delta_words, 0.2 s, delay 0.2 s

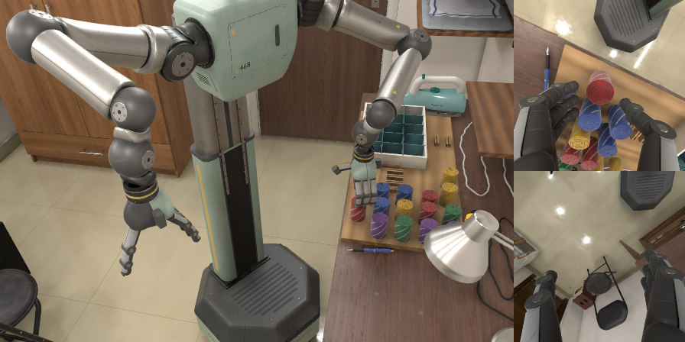R -247 694 654, 0 100 0, 77 0 64, 126, tips 0 -75 145, 23 74 147, 0 74 147, -23 74 147. L 258 1001 1134, 0 100 0, -10 0 99, 61, tips 0 40 145, 23 -39 146, 0 -38 146, -23 -38 146. Base. Camera 1880, -4 61 79, 100 7 0

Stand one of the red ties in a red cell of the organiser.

R up 1 away 1 tipaway 0 L down 2 near 1 tipaway 0 close 1t500500500i500500500m500500500r500500500 B500500500
